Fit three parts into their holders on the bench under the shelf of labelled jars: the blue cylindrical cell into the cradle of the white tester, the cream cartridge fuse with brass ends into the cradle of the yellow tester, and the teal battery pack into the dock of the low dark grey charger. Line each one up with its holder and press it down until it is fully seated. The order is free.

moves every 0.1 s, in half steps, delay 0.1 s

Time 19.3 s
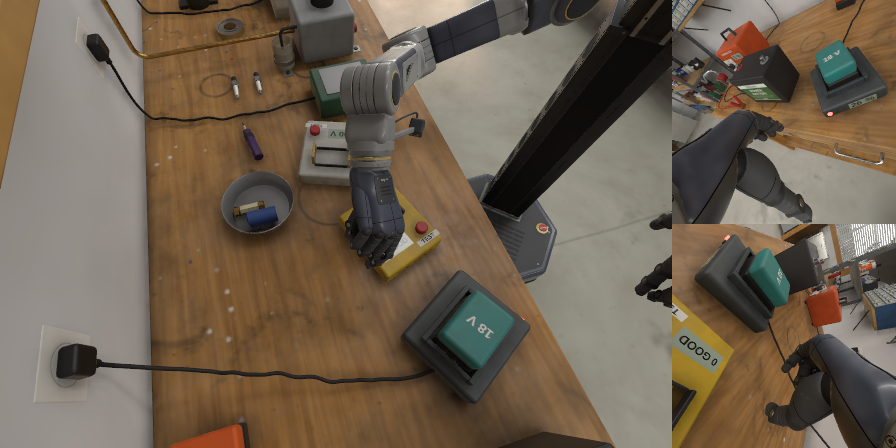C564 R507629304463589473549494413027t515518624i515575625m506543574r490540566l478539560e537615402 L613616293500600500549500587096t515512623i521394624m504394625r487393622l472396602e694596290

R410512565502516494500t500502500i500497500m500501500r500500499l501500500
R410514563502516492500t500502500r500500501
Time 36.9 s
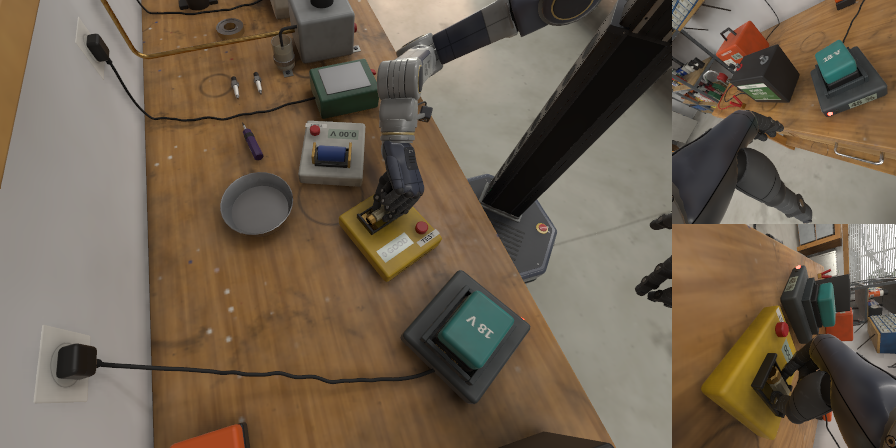C564 R522646329453581466559500419006t515532624i516560625m507544563r490543556l478542551e550638430 L614616293500600500549500587096t515512623i521394624m504394625r487393622l472396602e694596290

Rt500497500i500503500
R502498502
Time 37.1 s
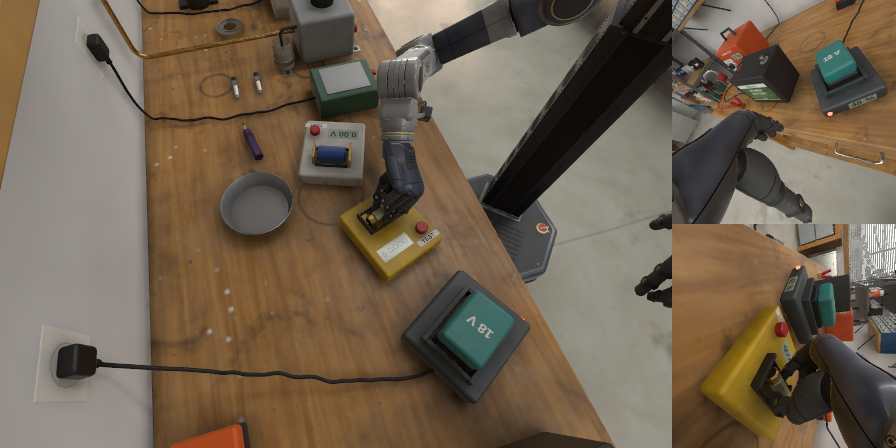C564 R522646329453582466559500419007t515531623i516561625m507544563r490543556l478542551e550638430 L613616293500600500549500587096t515512623i521394624m504394625r487393622l472396602e694596290

R502496502
R502492502t501497500i500503500
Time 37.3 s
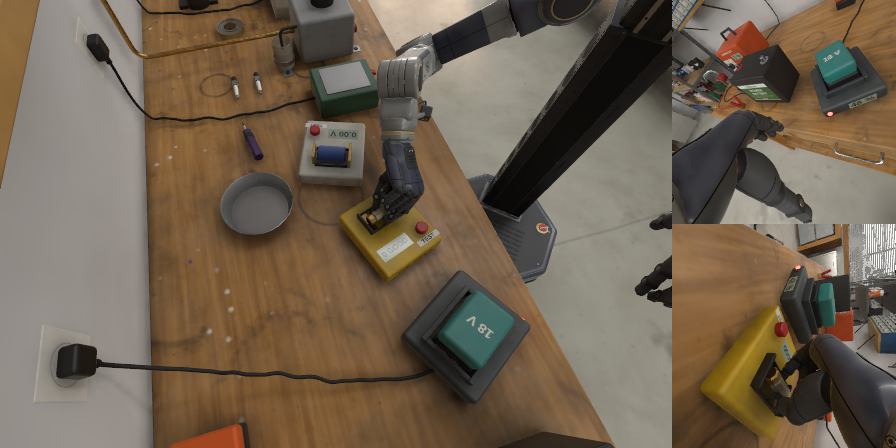C564 R522646329453582466559500419008t515530623i516562625m507544563r490543556l478542551e550638430 L614616293500600500549500587096t515512623i521394624m504394625r487393622l472396602e694596290

R502484502
R502468502e482478499
